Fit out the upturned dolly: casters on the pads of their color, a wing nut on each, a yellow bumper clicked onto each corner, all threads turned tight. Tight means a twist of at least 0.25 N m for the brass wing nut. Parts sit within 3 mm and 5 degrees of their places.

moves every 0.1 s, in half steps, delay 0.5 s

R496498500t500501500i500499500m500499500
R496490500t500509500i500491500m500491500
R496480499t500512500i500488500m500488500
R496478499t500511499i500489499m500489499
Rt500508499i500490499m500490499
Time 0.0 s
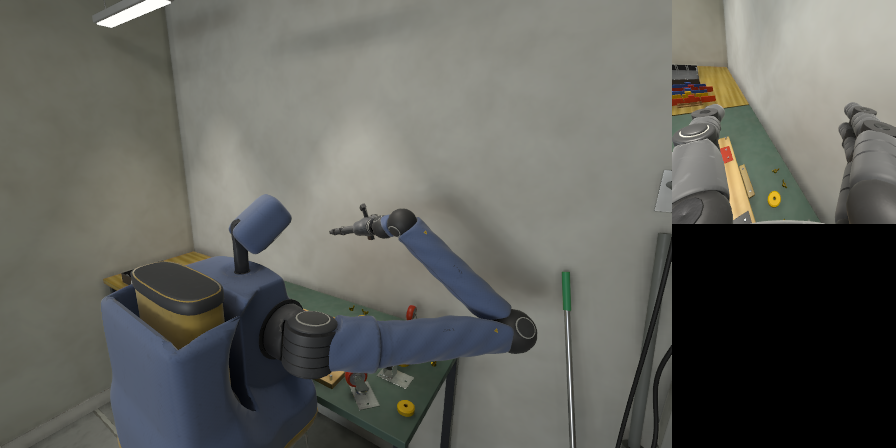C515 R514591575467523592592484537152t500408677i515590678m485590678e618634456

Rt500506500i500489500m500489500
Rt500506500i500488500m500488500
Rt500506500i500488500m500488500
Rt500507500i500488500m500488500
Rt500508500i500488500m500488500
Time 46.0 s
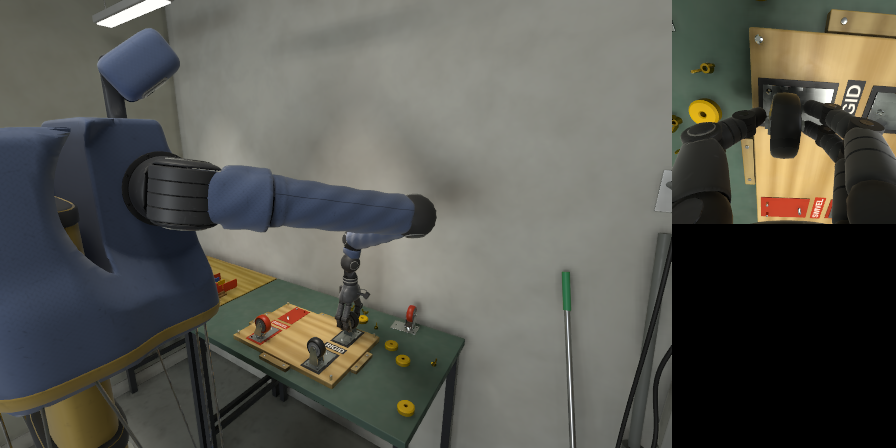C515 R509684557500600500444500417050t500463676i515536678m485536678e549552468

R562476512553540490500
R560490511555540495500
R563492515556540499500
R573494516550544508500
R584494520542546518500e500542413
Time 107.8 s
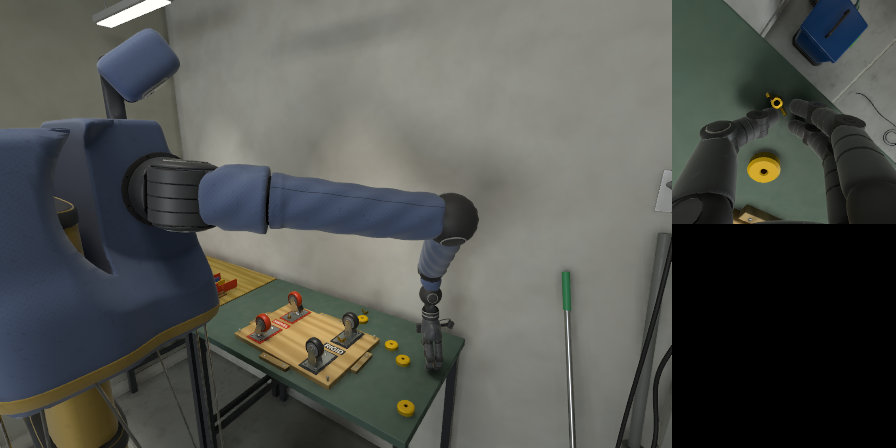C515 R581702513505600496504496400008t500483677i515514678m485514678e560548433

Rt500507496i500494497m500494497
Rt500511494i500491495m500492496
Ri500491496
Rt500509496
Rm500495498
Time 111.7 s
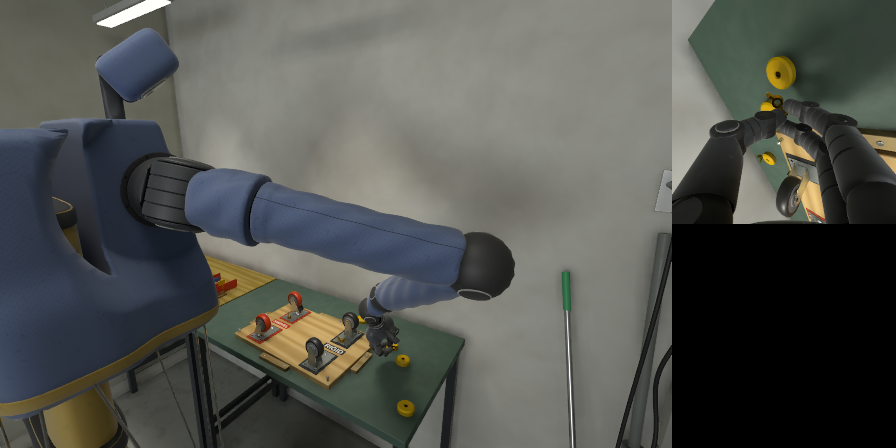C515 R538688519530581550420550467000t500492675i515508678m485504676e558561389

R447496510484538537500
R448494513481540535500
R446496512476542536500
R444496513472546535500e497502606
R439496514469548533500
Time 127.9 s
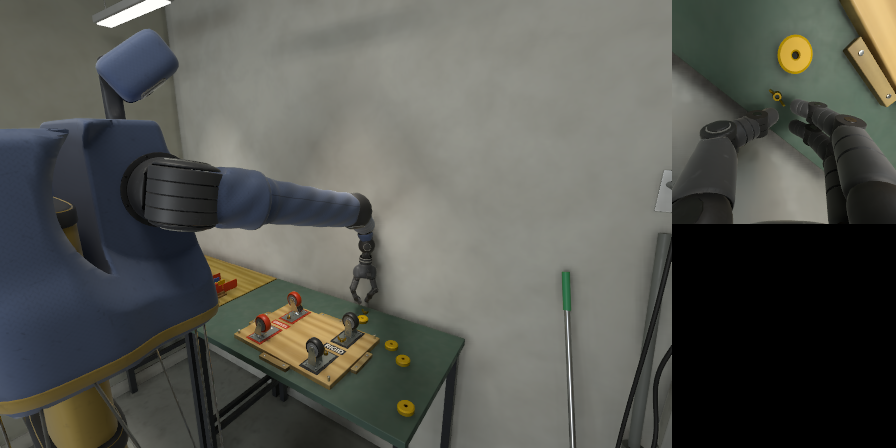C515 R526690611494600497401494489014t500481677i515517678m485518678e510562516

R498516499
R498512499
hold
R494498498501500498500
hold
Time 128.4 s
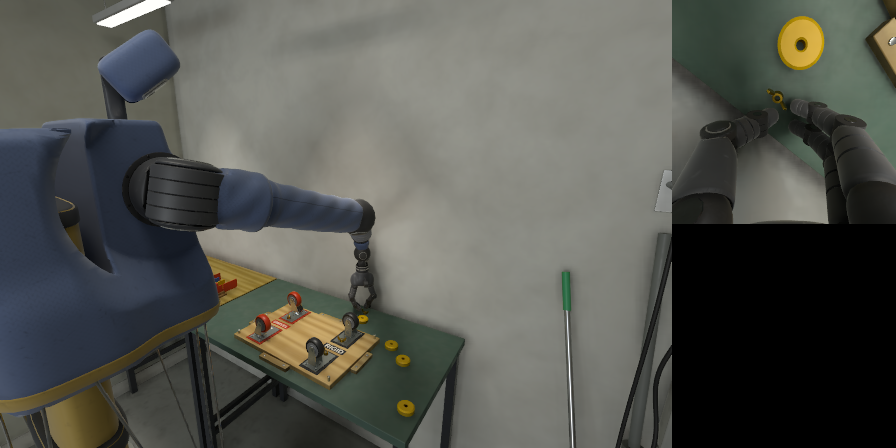C515 R525700612501600502401501489014t500481677i515517678m485518678e512566513

Rt500505500i500496500m500495500
Ri500495500m500494500
Rt500505500i500495500m500494500
Rt500505500i500495500m500494500
Rt500505500i500495500m500494500
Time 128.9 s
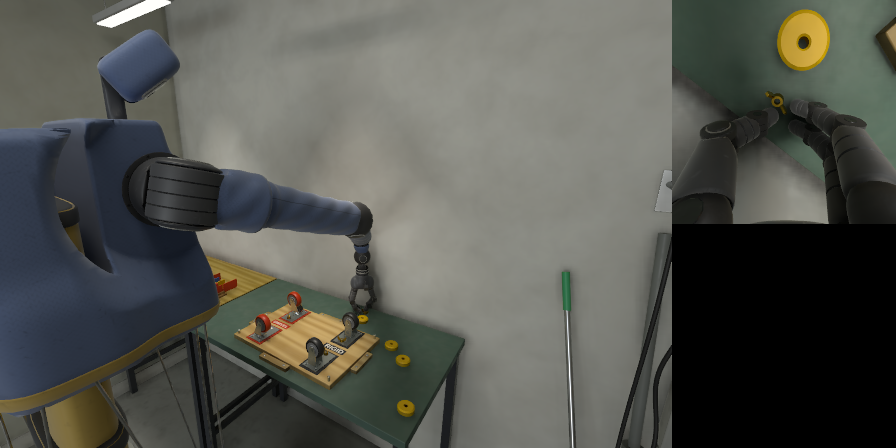C515 R525703612502600502401502489013t500481677i515517678m485517678e511568513

Rt500505500i500495500
Rt500504499i500497499m500496499
Rt500507496i500494497m500495497
Rt500510495i500491496m500492496
Rt500510495i500491496
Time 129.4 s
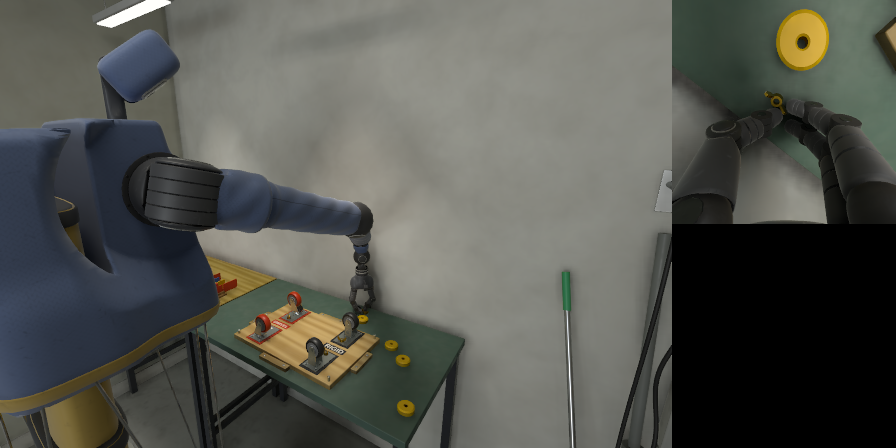C515 R525703612502600502401502489000t500488677i515511678m485510679e511568513

Ri500491496m500493497
hold
hold
R500496496
hold
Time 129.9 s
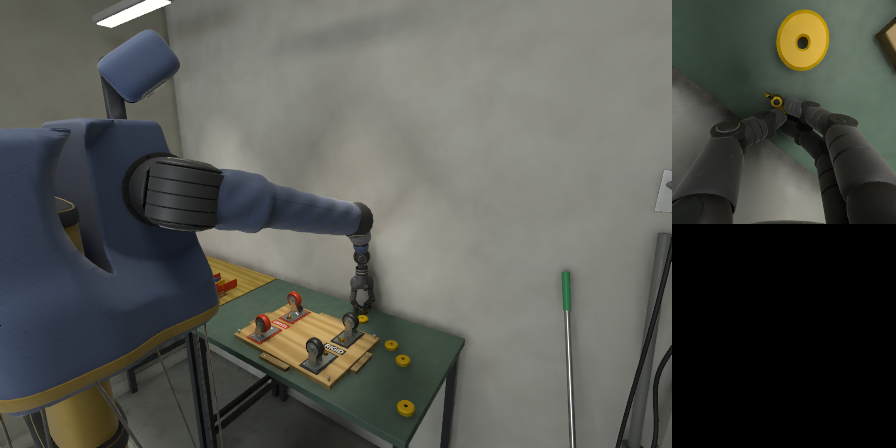C515 R525703612502600502401502489000t500492676i515509678m485504677e511568513

hold
R497496497
hold
hold
R496490499
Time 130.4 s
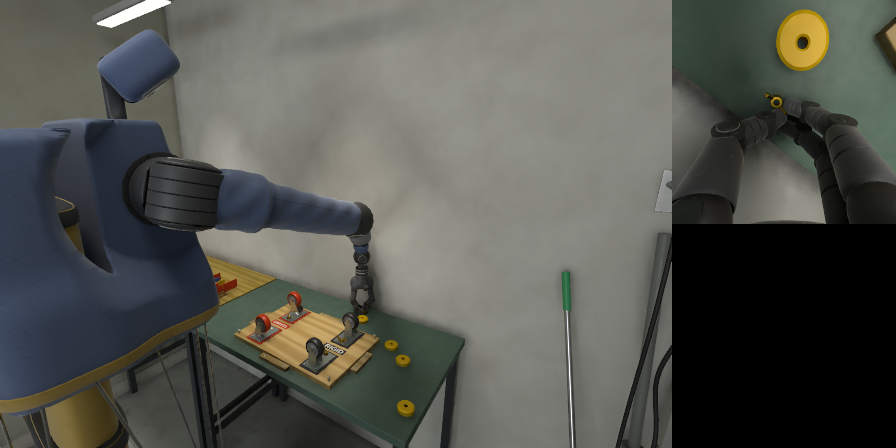C515 R526703612502600502401502489000t500492676i515508678m485504677e511568512

R496484499i500491496
R496474499
R496470499
R498476499
hold
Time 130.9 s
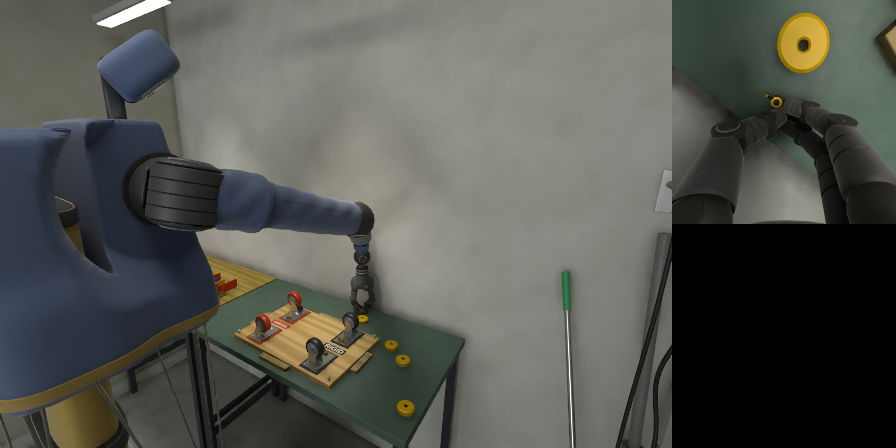C515 R526702612502600502401502489000t500492676i515508678m485504677e512568512

hold
hold
R484462492506504500500
R469428484513508500500
R458424476523512502500e589468414
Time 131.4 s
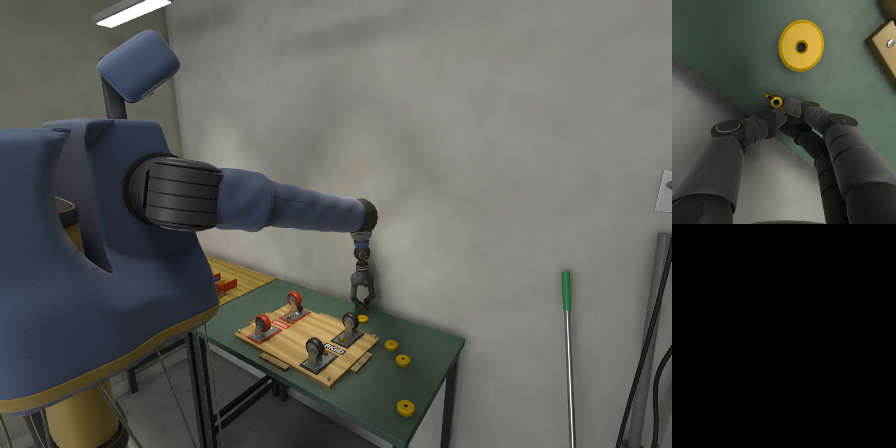C515 R526697612502600502401502489000t500492676i515508678m485504677e514565511

R444448473529514502500e582490405
R438460471533514504500e573508401
R426466469538518506500e569526387
R415474464544522508500e564542374
R401482457549524512500e553562368
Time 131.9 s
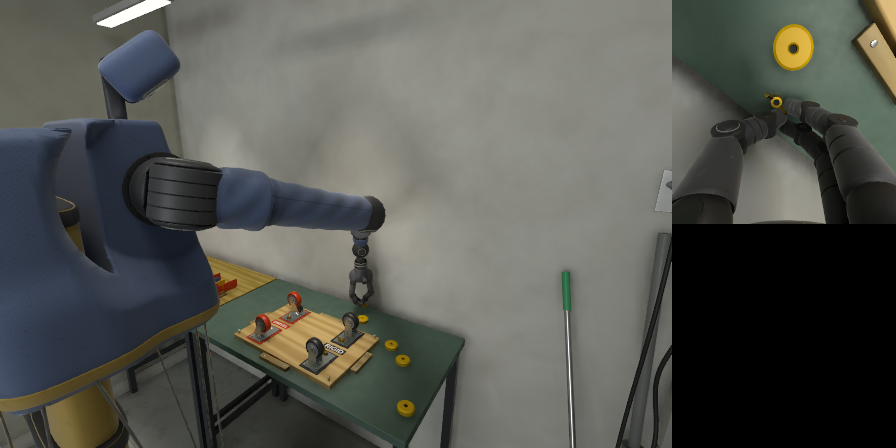C515 R522689610502600509400503493000t500492676i515508678m485504677e527559499

R390484453549524516500e539572372
R385488449542526518500e520576394
R381494447528528521500e502570432
R377498452511526521500e489560472
R377500457499526521500e478548509
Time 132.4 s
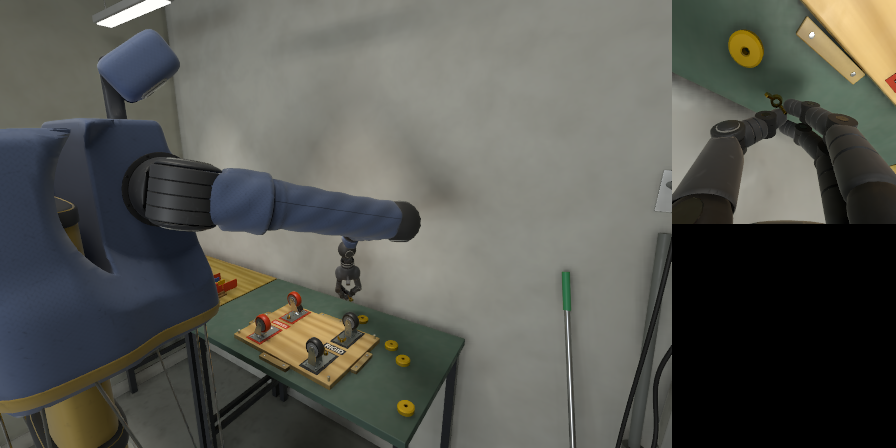C515 R503680603503591541401499510000t500492676i515508678m485504677e544566470

R382498461486524520500e468534541
R398498464472522519500i500490496e460516575
R411498469461520518500e452500602
R410502471451520516500e437492624
R403508468443522515500e423476644
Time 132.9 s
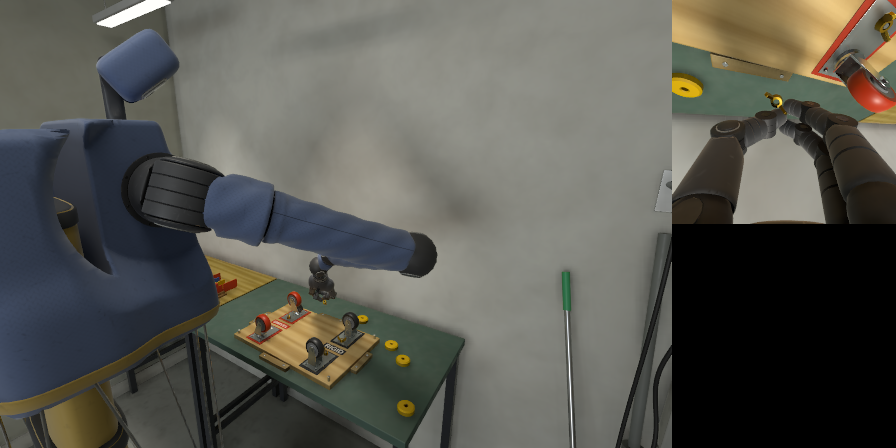C515 R474677590502579561407478531000t500492676i515508678m485504677e544581458

R399516467439524514500e414444658
R399528467439524509500e408424658
R419544472451520505500e416426629
R442562478469512503500e431456590
R471548487485506501500e460486545
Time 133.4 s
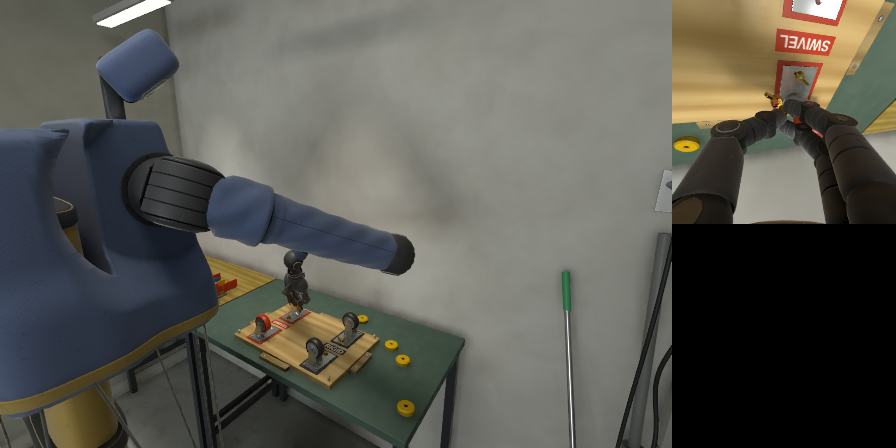C515 R448678580497594535420477555000t500492676i515508678m485504677e530582484

Re484500515
R499500497497500501500
hold
hold
hold
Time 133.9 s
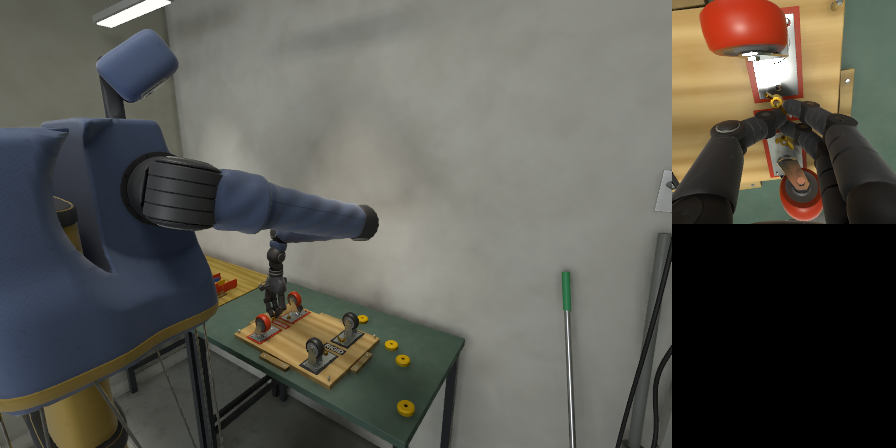C515 R428691572494600497431498573000t500492676i515508678m485504677e512569511

hold
R499498502
hold
hold
R497498501
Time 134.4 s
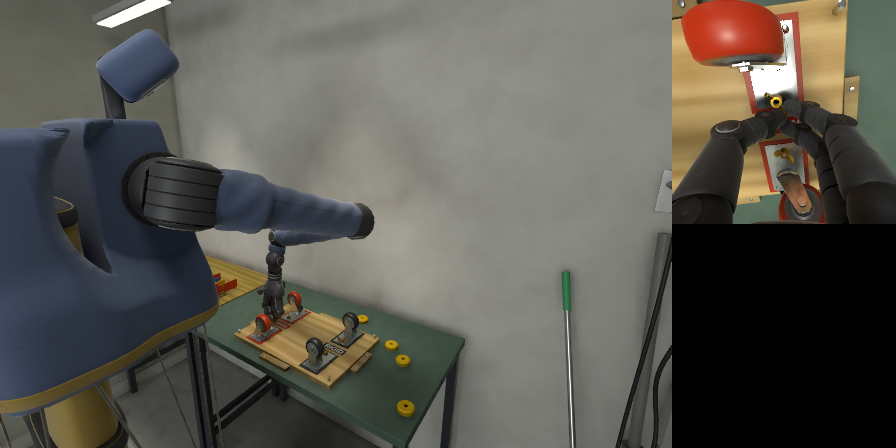C515 R427692572493600496431498573000t500492676i515508678m485504677e511569512

hold
hold
R497502497
R498506493501500498500
R498510493
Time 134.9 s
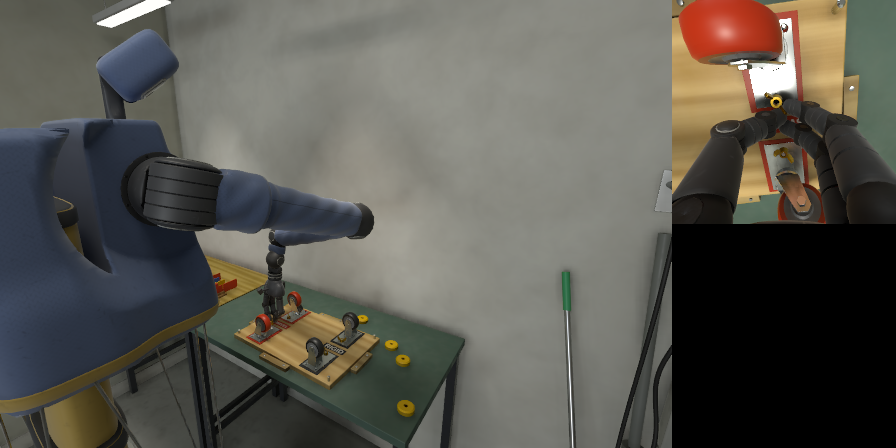C515 R428692572493600496431498573000t500492676i515508678m485504677e511569512

R497510497499498497500
R496510499
R496508500
R496506499
R498504499500504500500
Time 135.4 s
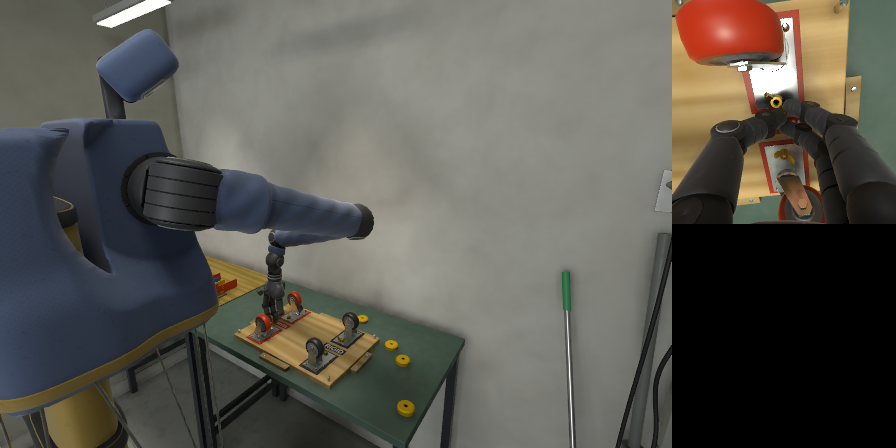C515 R428693572494600496431499573000t500492676i515508678m485504677e511570511

R501502498500516500500
R503502497501530498500
R505502498501536498500
R506502500500532500500
R504500501500520500500
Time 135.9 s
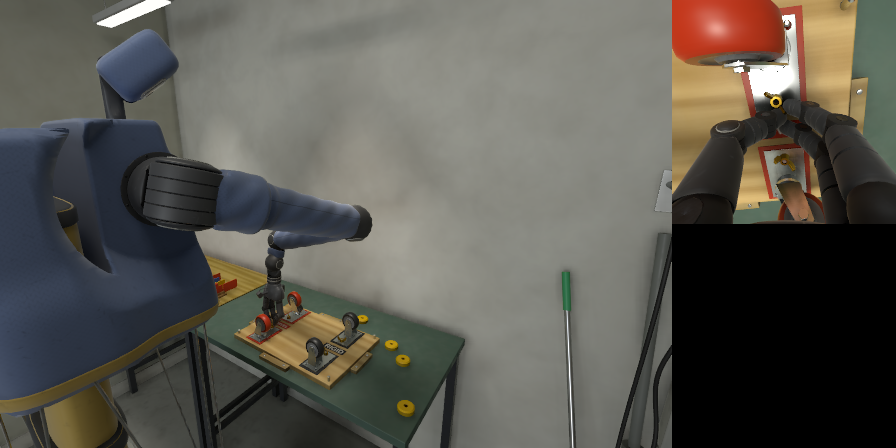C515 R428695572494600495432500573000t500492676i515508677m485504677e510571512

hold
hold
R497500501500504500500t500506497i500493497m500496498
R497498501t500502499i500498499m500499499
R497496501t500499500i500501500m500501500
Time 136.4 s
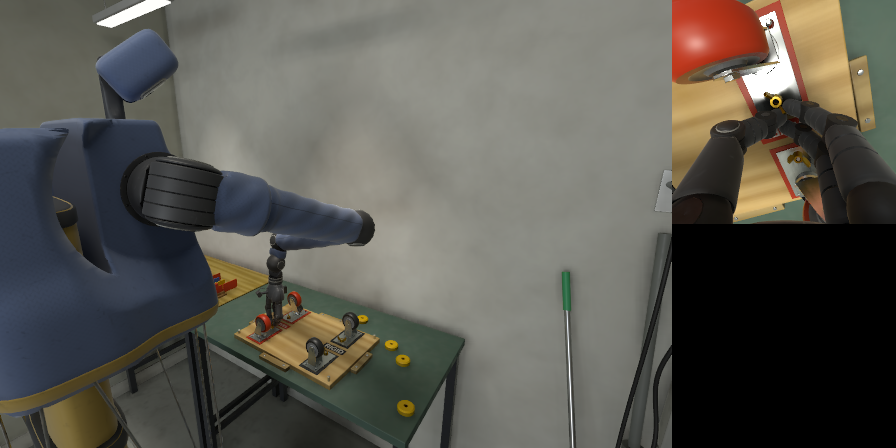C515 R429695571493600497451500587000t500492676i515507677m485504677e512575509

R497494501501498498500t500498500i500503500m500502500
R497482503t500497500i500504500m500503500e502480507
R497470503500498500500t500496500i500504500m500505500e503458516
R493462506501496503500t500487500i500512500m500515501e503442520
R487464506500490504500t500483500i500516500m500520501e503454516
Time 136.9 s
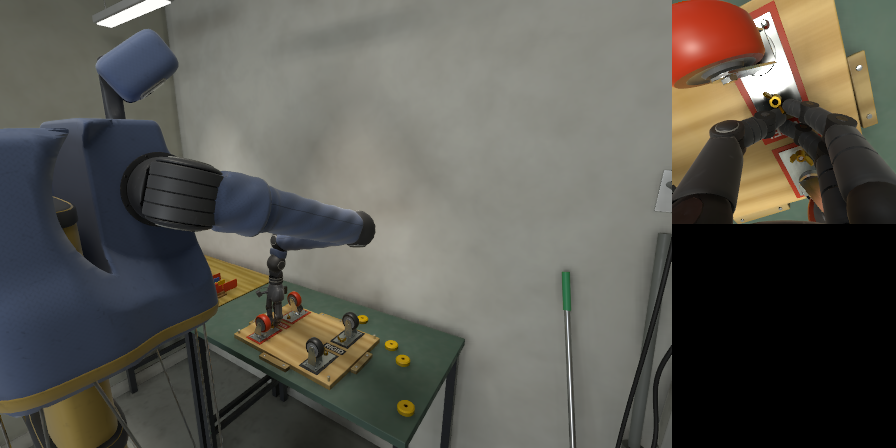C515 R429695571493600497453500588000t500491676i515508677m485504677e512575508

R473472509500474511500e502476507
R462484511499456519500i500508501e495494507
R454492515498448523500e490496509
R453500517498450523500e483508513
R469516510499468515500t500500501e484530503
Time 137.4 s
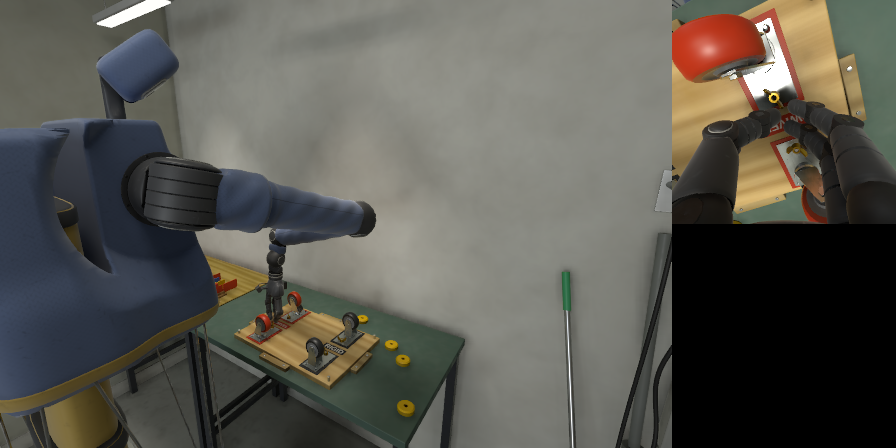C515 R428689572492600497449499586018t500478676i515520677m485518677e513565512

R486530503e489540494
R496534499e495534492
R496530499e492524497
R498518499e496512499
R498508499
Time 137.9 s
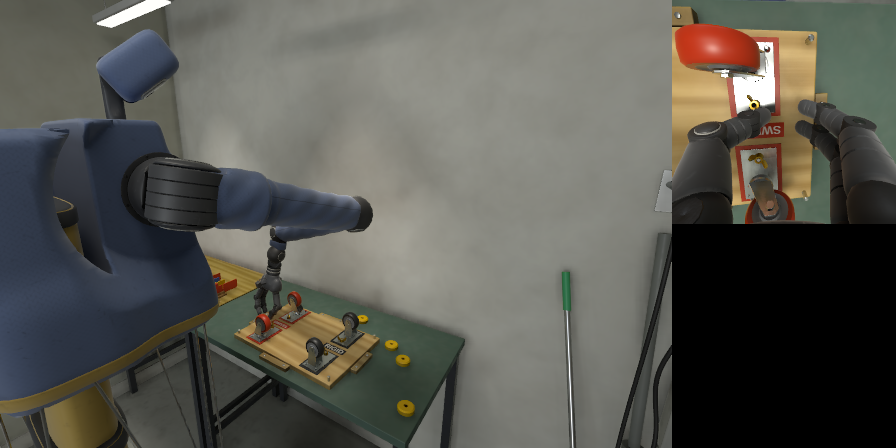C515 R418688576478597490422489561034t500471676i515527678m485527678e510566514

Rt500498500
Rt500497500
R503500499m500501500
R522500499502500501500
R542500496t500497501
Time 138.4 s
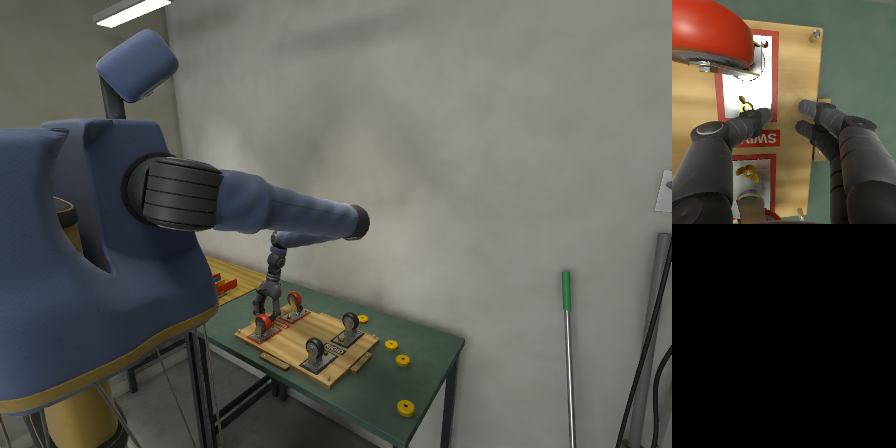C515 R418694576478597490422488561032t500473677i515527678m485527678e508571514

R546500481501500503500
R534500461
R505500451
R478498451e511504487
R454500468
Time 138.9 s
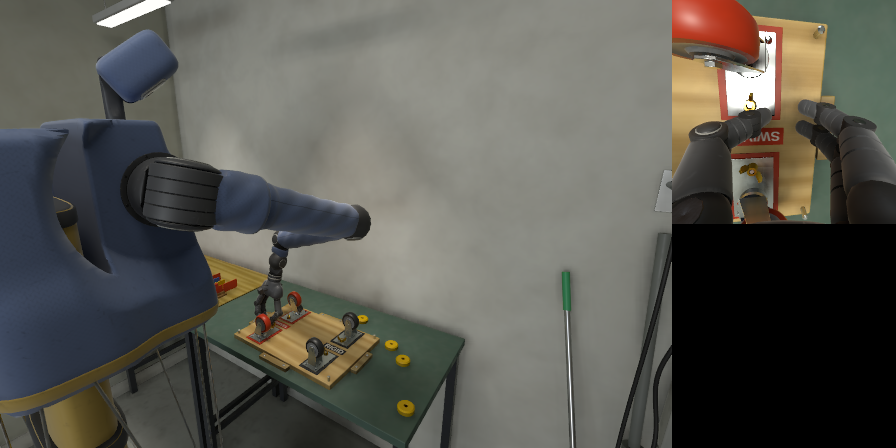C515 R422695576478597491422488561033t500472676i515528678m485528678e511570512

R445500493t500498500
R451502522
R463502542
R492502550t500503500
R517502553t500509499
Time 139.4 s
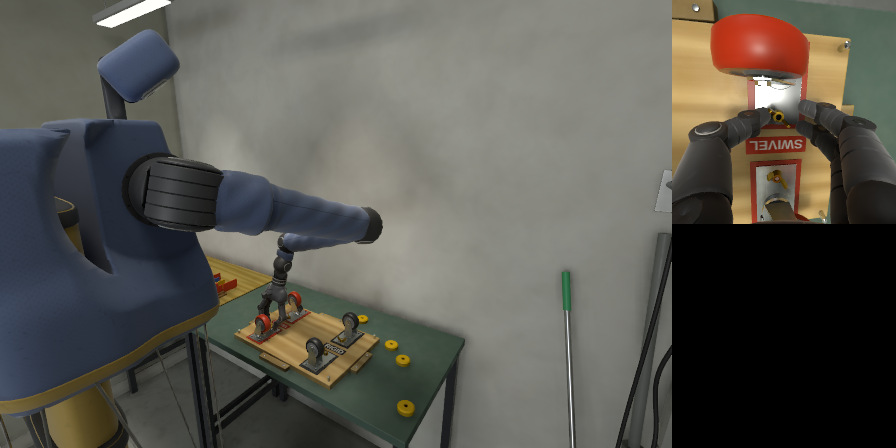C515 R422695565477597491422487561036t500469677i515528678m485528678e516571506

R544502536t500506499
R555500507
R547500477e536490471
R527498457
R495498449t500498501
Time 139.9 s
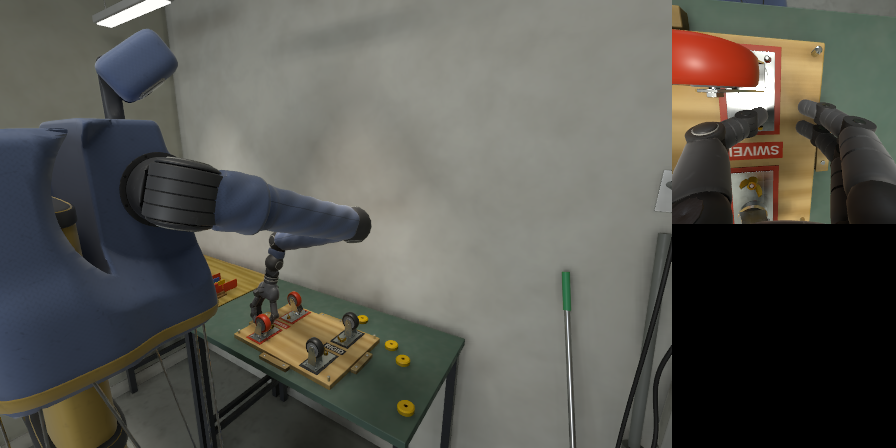C515 R416695572477597490422488561035t500470677i515528678m485528678e510572512

R472500455t500497501
R451500476
R444500501t500496501
R452502527
R466504545t500503500
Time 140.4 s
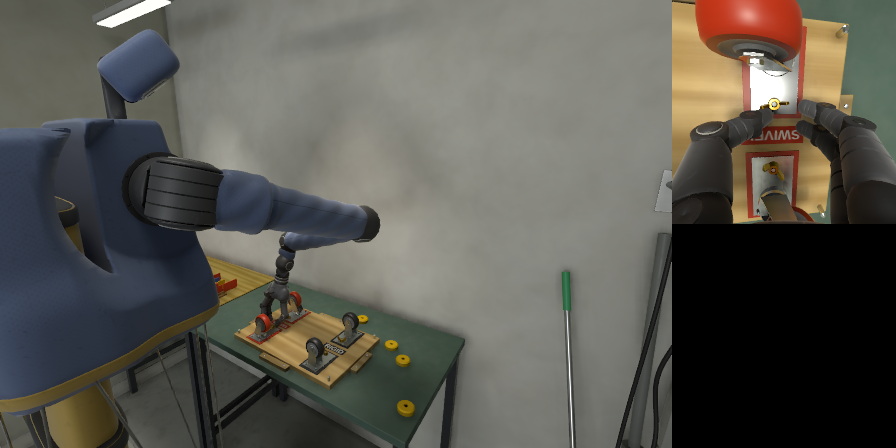C515 R426695569477597491422487561031t500474676i515528678m485528678e517571506

R498504552t500504500e476494525
R521506553t500510499
R548504531t500506500
R555502501t500502500
R543502471
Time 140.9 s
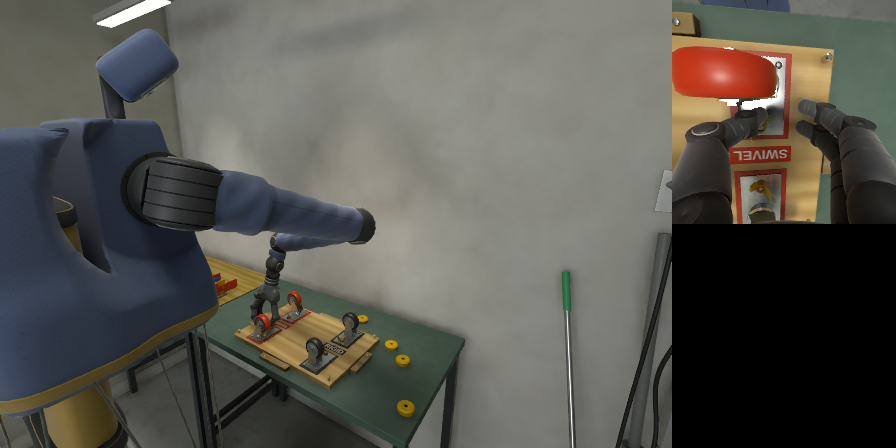C515 R416694569478597490422489561043t500462678i515527678m485528678e511573511

R520500452t500497501
R489498449t500495501
R465500457t500493502
R447502481t500493502
R444504507e465508530
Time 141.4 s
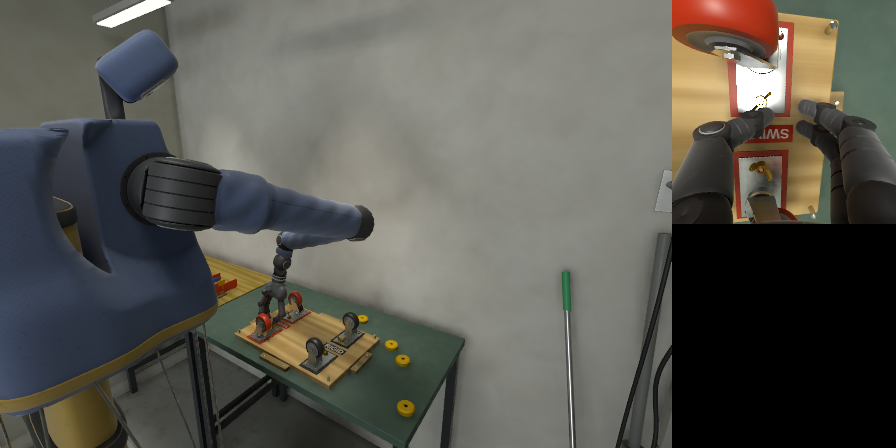C515 R425695573477597491422487561029t500476676i515528678m485528678e514571509

R455504535t500496501e462504535
R473506550500498500500t500499500
R501508549507488494500t500503500
R523508541514476490500t500509499
R546508521518468485500t500507499
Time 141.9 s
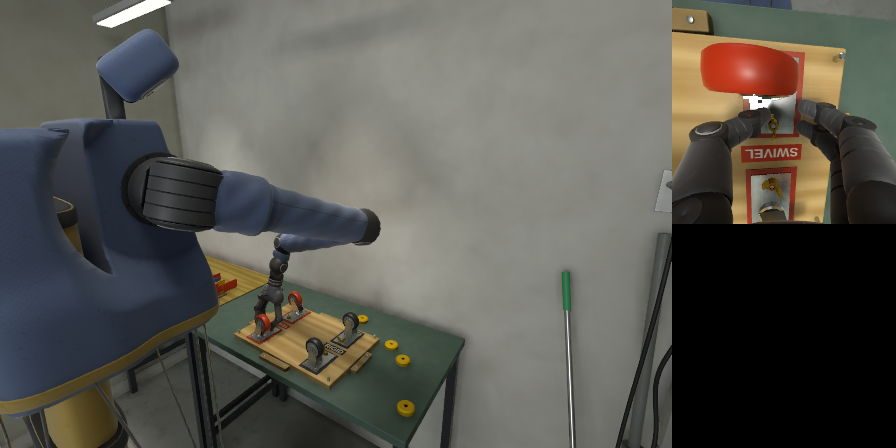C515 R419695566478597491422488561036t500469677i515528678m485528678e514572508

R553506496516464485500t500501500
R533504469515466482500
R514502462514470484500t500494502
R499500474510480489500t500492502
Rt500492503
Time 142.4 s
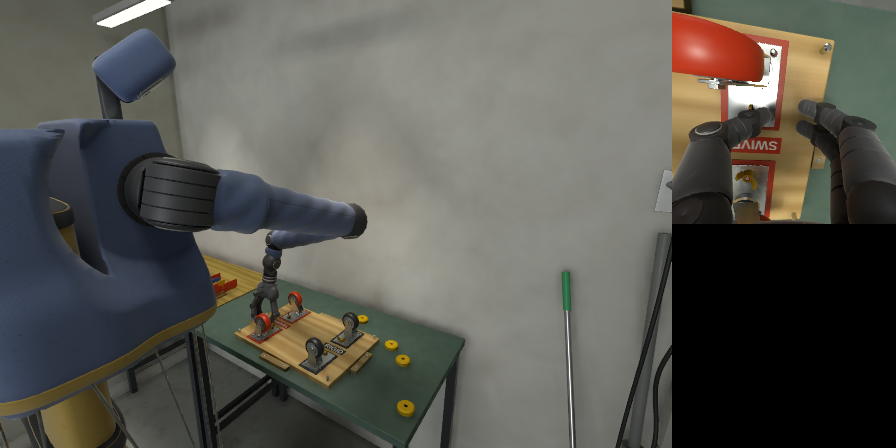C515 R419695574486599494414491550028t500477675i515528678m485528678e507568515

R496502499t500493502
Rt500494502
Rt500502501i500495500m500497500
R503504499500504500500t500504500i500489499m500489500
R505504498500508500500t500505500i500494499e503500497
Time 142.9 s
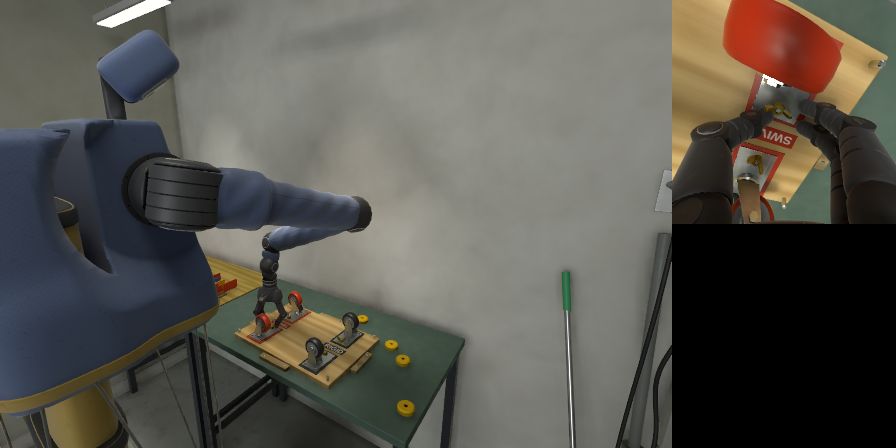C515 R424696569497600502405496530032t500473676i515528678m485528678e510564515

R505504498500510500500t500505500i500495500m500496500
R503502499499510502500t500504500i500497500m500497500
R503502499499510502500t500499500i500500501m500499500
R501502498500508500500t500505498i500495498m500494498
R499502497t500512495i500490496m500488496
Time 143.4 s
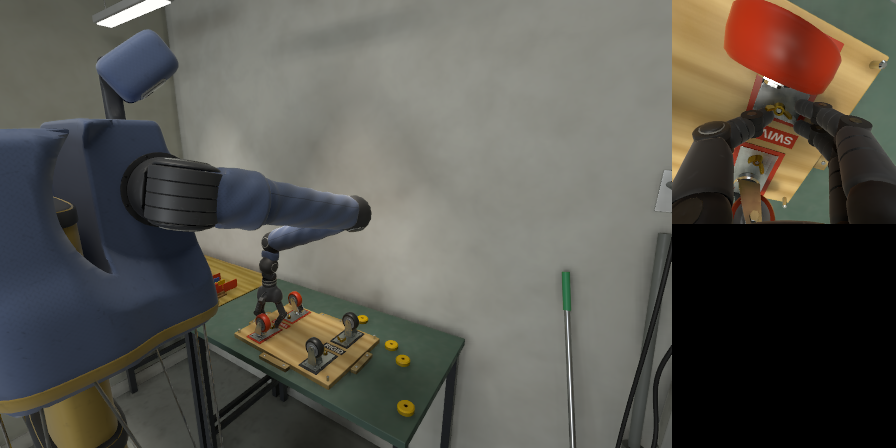C515 R425696569497600501406497533021t500477676i515520678m485520678e510563515

R499500497500506500500t500517493i500485494m500485494
R498500499500520500500m500489496
R498498499500536500500t500511496
R498498499500546500500t500507497i500491497m500500501
R499498497500548500500t500505499i500493498m500503502
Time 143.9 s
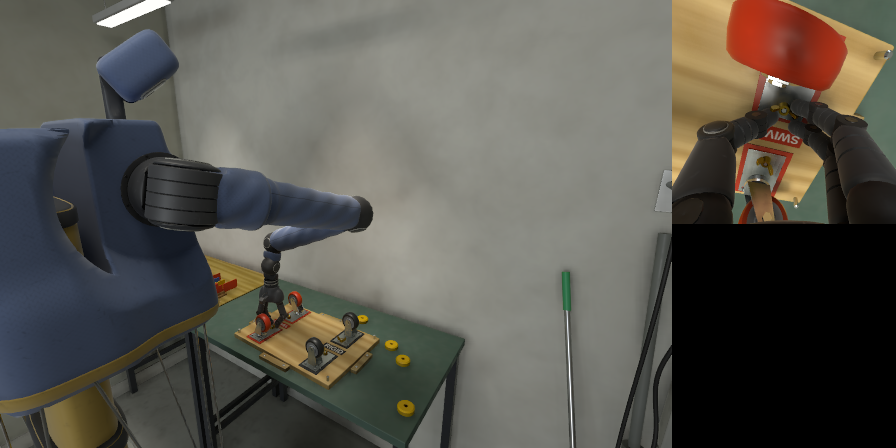C515 R427696568497600501408497539008t500483674i515515677m485513676e511564514

R499500497500548500500t500502500i500495499m500505503e504520489
R496500499500546500500t500500501i500496500m500506503
R496500499500534500500t500499501i500497500m500506503
R496500499500522500500t500498501i500499500
Rt500498501m500503501
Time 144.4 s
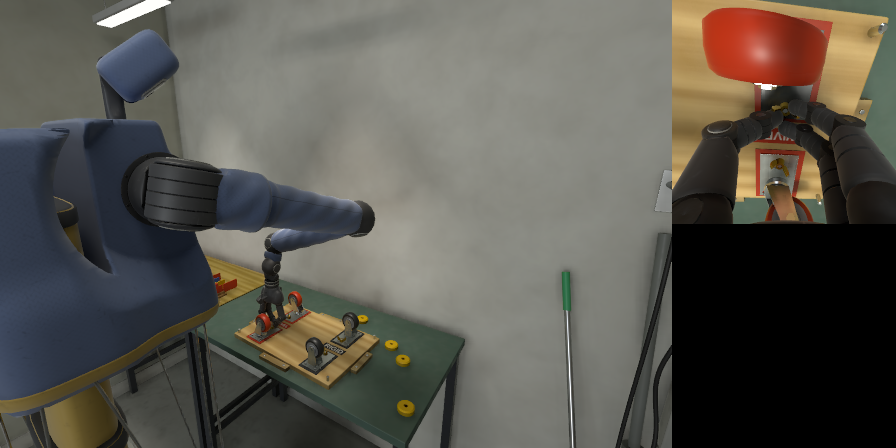C515 R428696568497600502424497564000t500487674i515515677m485504673e513568511

Rt500497501i500500499m500503501
Rt500498501i500499500m500501500
hold
R496500500501506498500t500497501
R496500500501510498500
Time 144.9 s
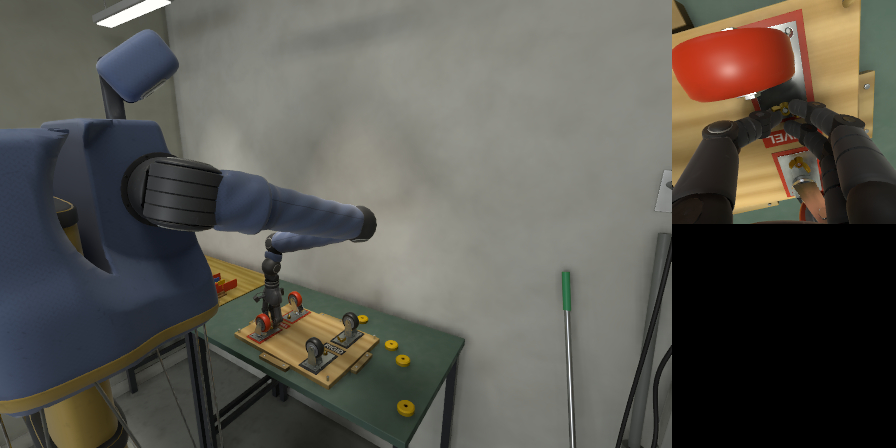C515 R428696568497600503442496581004t500486675i515515678m485511677e513571509

R496500499500514500500
hold
Rm500501500
hold
hold
R496500500501494498500
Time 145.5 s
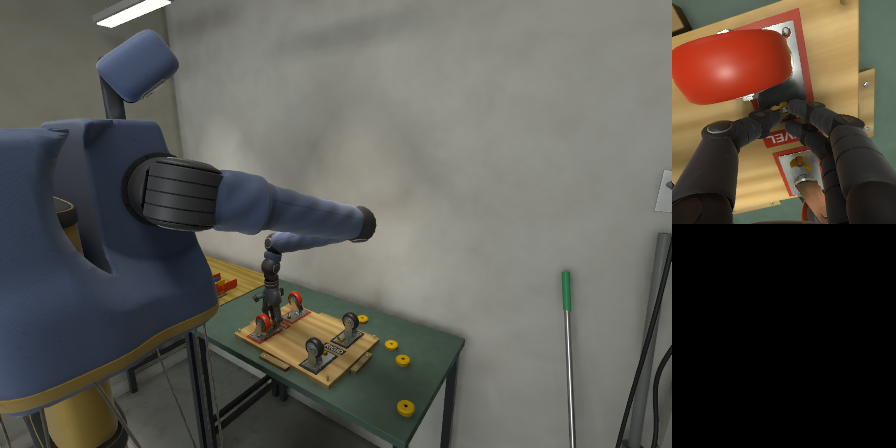C515 R428696568498600503445496583006t500485675i515515678m485512677e513571509

R497494501501482498500i500500501
R508464496503484499500t500497502i500501501m500502501e513470499
R522436491507492498500t500496502i500502500m500504501e538446484
R549440484525490496500t500497501i500501499m500505501e569438453
R567468474540482496500e592462412
R571488469547478494500t500498500e598490385
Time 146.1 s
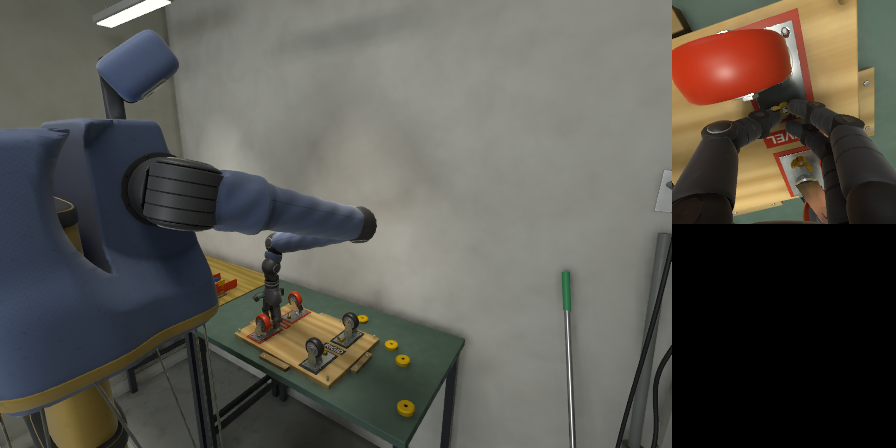C515 R428696568498600503441496580006t500485675i515515678m485513677e513571510

R569494470548476490500
R563498474547476489500
R560500475539478487500
R560502475535480485500e561514371
R564500477530478483500
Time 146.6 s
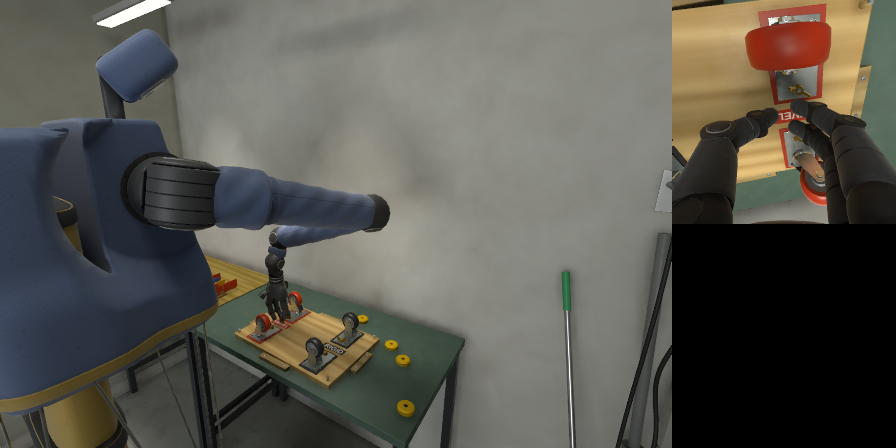C515 R439686564499597522429483569014t500481677i515518678m485518678e531560494

R588498471517470478500
R609498466501464475500e545444414
R605498470481464476500e527414474
R593498475462466477500e505402532
R586498481448468479500e493412559
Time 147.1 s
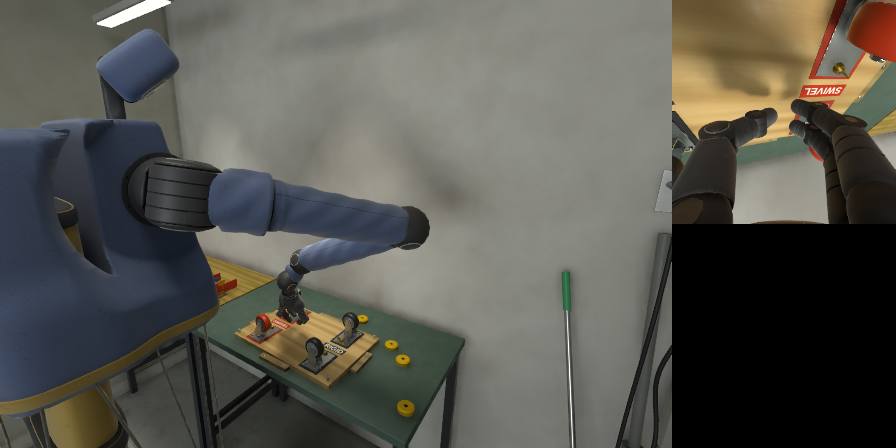C515 R455686558501584555415471545016t500480677i515518678m485518678e548563463

R589500479443470481500e484440560
R587506477448476485500e488480538
R582518475459482489500
R556518480475490493500
R522506493
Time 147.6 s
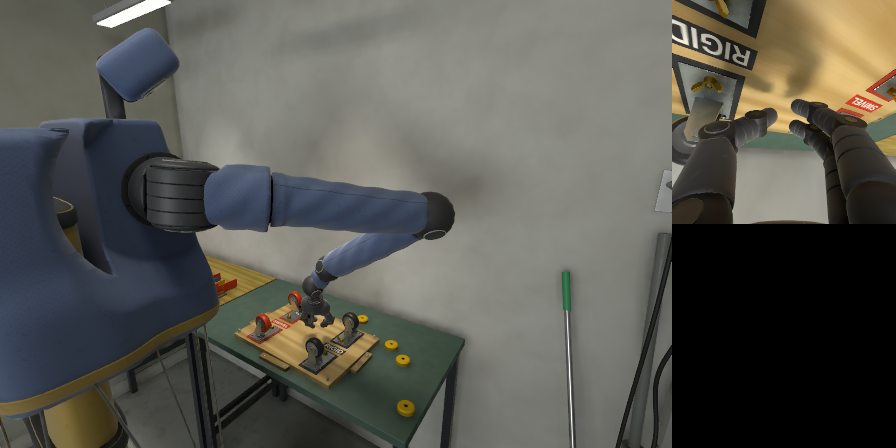C515 R481686550502590544402493517016t500480677i515518678m485518678e554544459

hold
hold
hold
hold
R498508499500502500500
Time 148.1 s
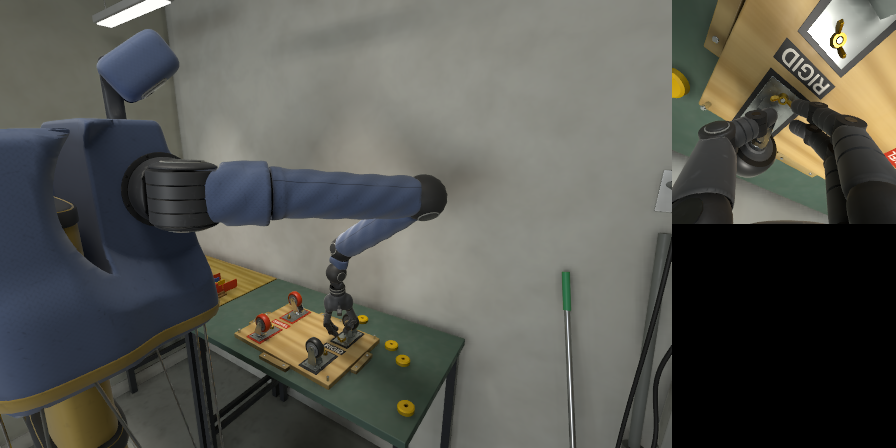C515 R500690544505599514400505500016t500480677i515518678m485518678e552541464

R497516501500504500500
R496522500
R496522500
R498520499
R498512499500502500500t500501500i500499500m500499500
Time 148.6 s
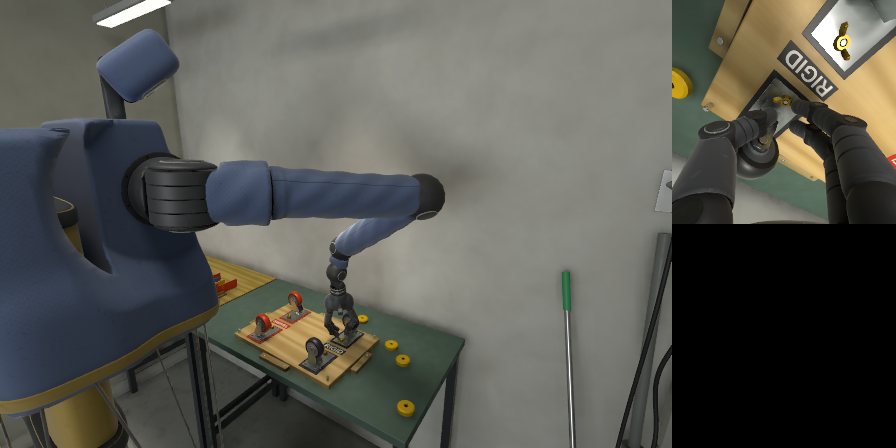C515 R500690545506599513400506500016t500480677i515518678m485518678e551541465

R498504499499508502500t500504499i500496499m500496499
R498504499499514504500t500507497i500495498m500494498
R500504500499518504500t500509496i500493498m500493497
R500502500497520503500t500507498i500495499m500496499
R498500499499518502500t500507498i500495499
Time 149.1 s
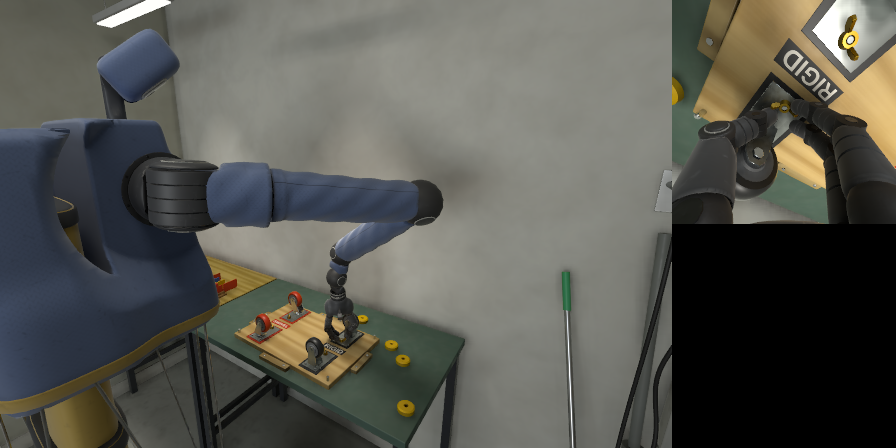C515 R500695545506599513400506502016t500480677i515518678m485518678e550545466

R498500499500512500500i500494499m500499500e501504498
R496500499502506501500t500506498i500495499
R496502499500504500500t500504498i500496499m500501500
Rt500503499i500497500m500503501
Rt500502500i500498500
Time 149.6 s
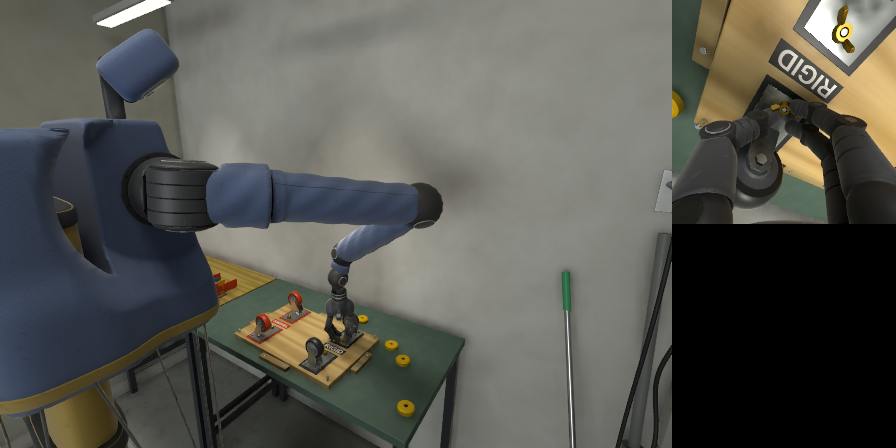C515 R500696545504599510401503515009t500483676i515516677m485511676e550547466

hold
R498502499502512501500
R498502499502520501500t500502499m500501500
R498502499502516501500i500499500m500502500
Rt500501499
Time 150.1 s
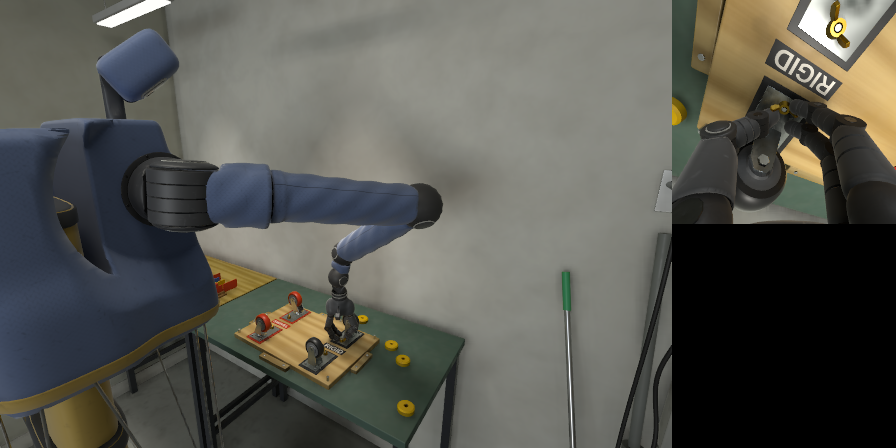C515 R500696545504599510402502518009t500482676i515516677m485513677e550547466

hold
Rt500504499i500497500m500499500
R498500499503504499500t500507498i500495499m500496499
R496500499501492498500t500509497i500494499m500495499
R496496499499482497500e500488506
